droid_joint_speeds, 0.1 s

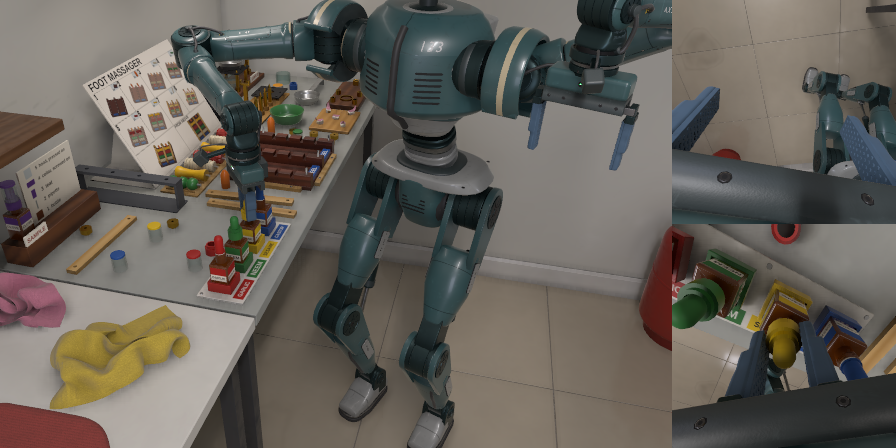R joints 87 53 -101 118 -98 79 -84, 389 -202 99, 0 0 -100, -50 -87 0, 29. L joints 16 119 5 114 125 -97 24, 305 396 373, 0 0 -100, 0 -100 0, 110. Torso joints 405. Base. Camera 1174 567 753, -70 -48 -53, -57 82 1

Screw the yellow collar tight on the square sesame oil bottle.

[-0.03, 0.00, 0.03, -0.01, 0.00, 0.01, 2.04, 0.78, 0.00, 0.00, 0.00, 0.01, 0.00, 0.00, 0.00, 0.00, 0.002, 0.000, 0.000, 0.00]
